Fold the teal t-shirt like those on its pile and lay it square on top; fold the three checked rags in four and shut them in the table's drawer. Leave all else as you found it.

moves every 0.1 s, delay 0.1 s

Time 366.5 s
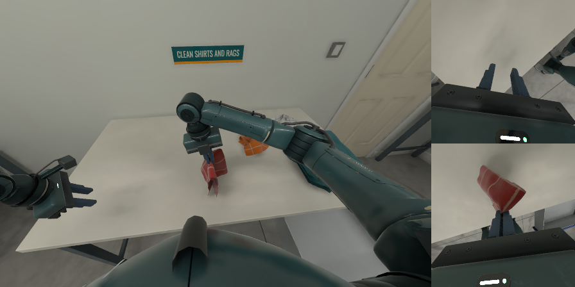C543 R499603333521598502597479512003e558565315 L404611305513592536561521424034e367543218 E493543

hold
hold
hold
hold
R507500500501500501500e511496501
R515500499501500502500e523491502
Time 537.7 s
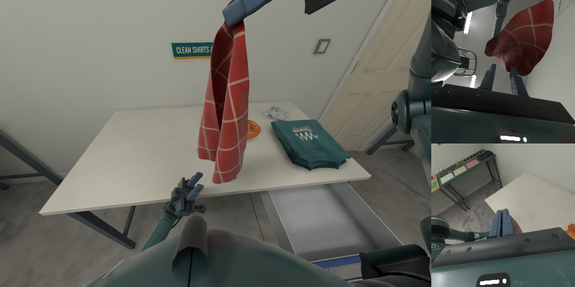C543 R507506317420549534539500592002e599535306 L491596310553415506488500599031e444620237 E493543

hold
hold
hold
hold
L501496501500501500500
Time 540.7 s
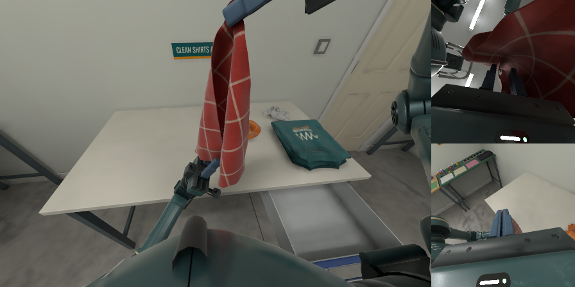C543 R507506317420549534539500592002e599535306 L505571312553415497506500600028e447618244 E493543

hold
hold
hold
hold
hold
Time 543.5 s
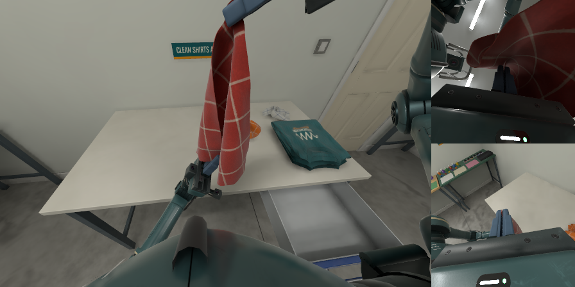C543 R507506317420549534539500592002e599535306 L506571311553415497506500600002e446618244 E493543

R508501500502497498500 L489498498500497509500e491502489
R510503501502496498500 L487498498500496511500e488502488
R511504502502495497500 L485499498500496514500e483501489
R511505501502494497500 L484498499500495515500
R511506501502494497500 L483498499500495515500
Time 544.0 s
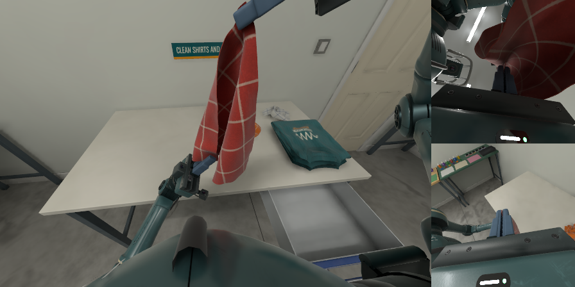C543 R510506317420551531534496594002e601537305 L501570310565424499501501600002e440619239 E493543

R511507502503495497500 L482498499500496515500
R510508502503495496500 L482498500499497515500
R510509503502495496500 L482498501499497515500
R511511503502495497500 L482498501499498515500
R512514504502496497500 L481498501499498516500
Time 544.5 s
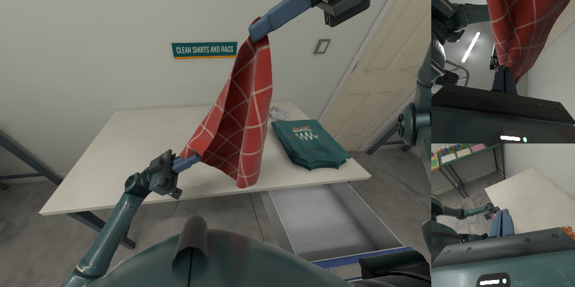C543 R517511318421555525523489597002e604541303 L490569310585448506493500600002e421616238 E493543

R512517504502496497500 L481497501499498516500
R511519503502495497500 L480498501499499516500
R510521503502495497500 L480498501498499515500
R509522504502495497500 L481498501498499516500
R507523504502495497500 L481498501499498516500
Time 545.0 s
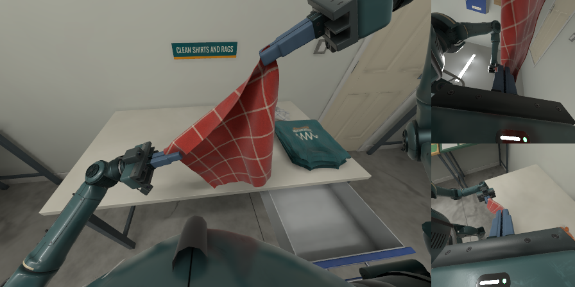C543 R522519320421558521515485598002e609548299 L481568311596472509491500600002e402606239 E493543

R505525504502495497500 L481498502499498516500
R503527504503495497500 L482498502500499515500
R502529504503495496500 L482498503501499515500
R501531503502495496500 L482498504502499516500
R500534503502495496500 L482498504503499516500
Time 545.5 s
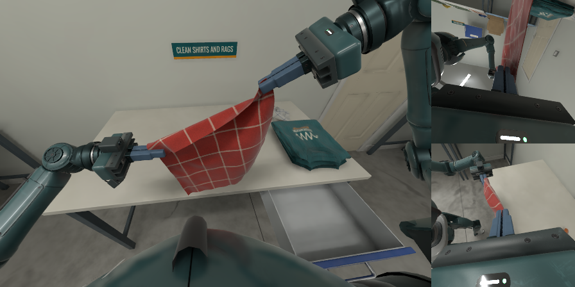C543 R525532322423562517505480598002e612557294 L471567312599501512488499599002e387593242 E493543

R501538503503495497500 L482498505503499516500
R501541503503495497500 L483498505503499515500
R501540503502495497500 L484498506502499515500
R501538503502495496500 L485498506502499514500
R501532502502496497500 L488498505502499511500
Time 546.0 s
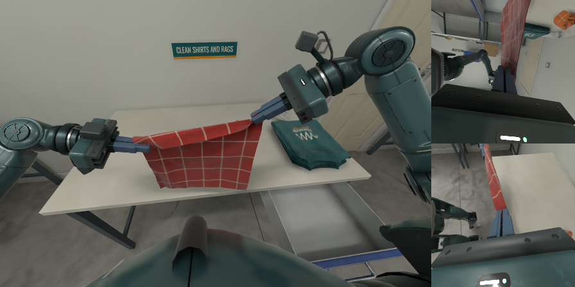C543 R525554324426566512494476597002e615566288 L460565315594531514488490599002e379580246 E493543

R501524501501498498500 L491498503502499507500
R502512501501500498500 L493499502501499504500
R503504501
hold
hold
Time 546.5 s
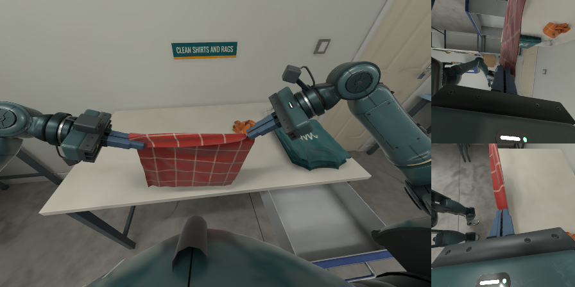C543 R525565324427567510488474596002e616570284 L457565316589542516489486598002e377576248 E493543

hold
hold
hold
hold
hold
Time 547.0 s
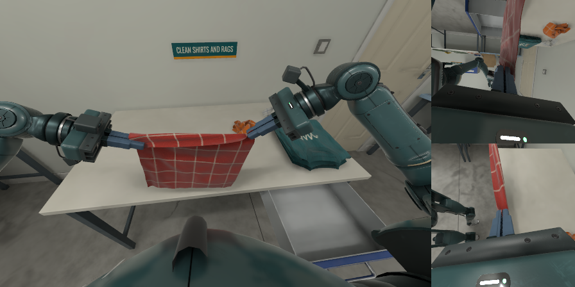C543 R525565324427567510488474596002e616570284 L457565316589542516489486598002e377576248 E493543

hold
hold
hold
hold
hold
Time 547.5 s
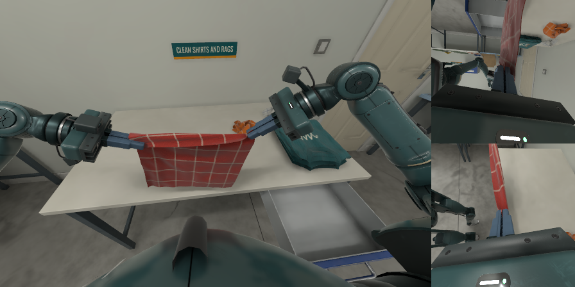C543 R525565324427567510488474596002e616570284 L457565316589542516489486598002e377576248 E493543

hold
hold
hold
hold
hold
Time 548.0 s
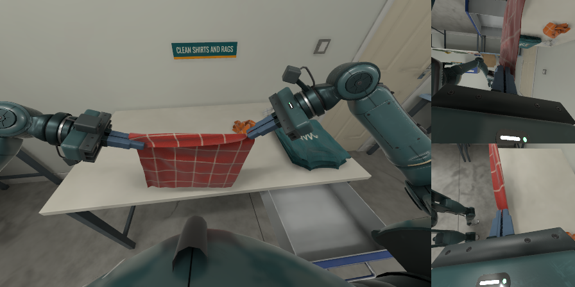C543 R525565324427567510488474596002e616570284 L457565316589542516489486598002e377576248 E493543

R503499502 L499499500498499499500
R503500503500501498500 L500500501495497499500
R503501504 L501501503492495499500
R503502506500501498500 L502503504490494498500
R503504508500501498500 L502505507488493498500
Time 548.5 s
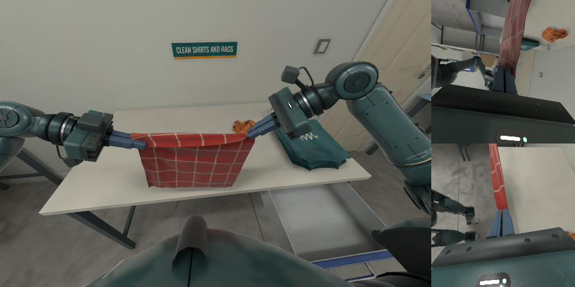C543 R525565325427568510489474596002e616570285 L458565317589543517484495599002e377575248 E493543

R503506510500501498500 L501507510487493498500
R503508513500501498500 L501509512487492498500
R502510515501501497500 L501511514488491498500
R500513519501502497500 L499514519490489499500
R499516524501502498500 L497517523491488499500
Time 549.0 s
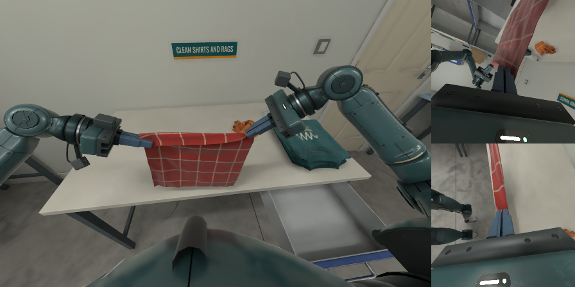C543 R526570331430570511488474596002e614571286 L459570323587545520470517594002e378575251 E493543

R498519527501501498500 L496520526492488499500
R497520528502501498500 L496520527492489499500
R498518528502501498500 L496519527494490500500
R498517527502501498500 L496518526496492500500
R498517527 L496518526496492499500
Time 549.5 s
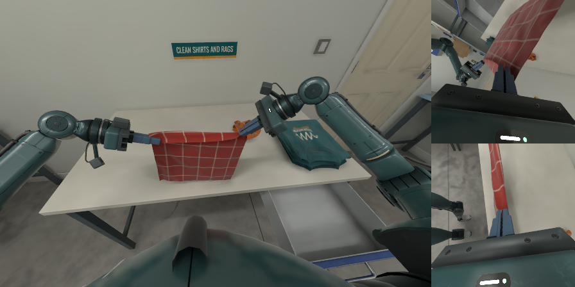C543 R524579343432572513489472595002e609575290 L457579335583547529455528585002e381578255 E493543

R498517528501502498500 L496518527496492499500
R498516528502502498500 L497518527497493500500
R498516527 L496518527497493500500
R498517526502501499500 L496518526496493499500
R498518526 L496519525496493499500
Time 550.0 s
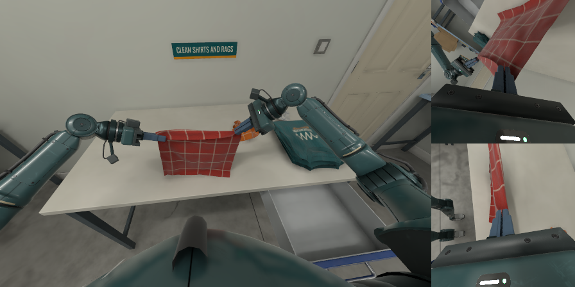C543 R522590358433573515489470595002e602578294 L455590350579549536444534576002e386581262 E493543

R499518526501501498500 L497520525497493500500
R499519525501501498500 L497521524498494500500
R499520525502502499500 L497521523498494499500
R498520524502502499500 L496521524498494499500
R498520524 L496522524498494500500
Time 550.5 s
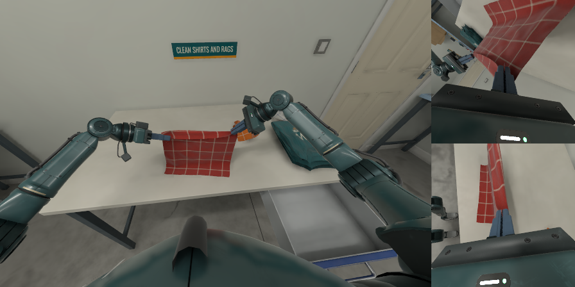C543 R521600371434573517489468594002e594580299 L454600363576551541437539567002e392584268 E493543

R499520524501501498500 L496523523498495500500
R499522523 L497524522498495500500
R499522523502501499500 L497523521498494500500
R499521521 L497522520499494500500
R499519519501501499500 L497521518499495500500
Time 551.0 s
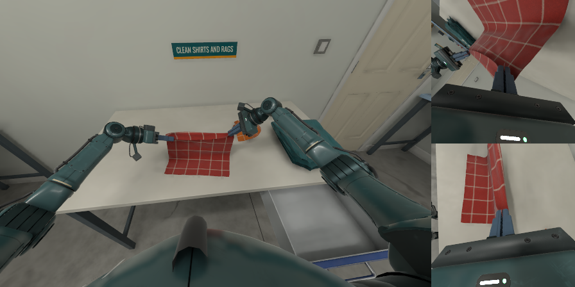C543 R520611381435574518489467594002e585580303 L453611373572552545432541561002e400586275 E493543

R500515516501502498500 L497518515499496500500
R500510512 L497513511499497500500
R501505507 L498507506
hold
hold
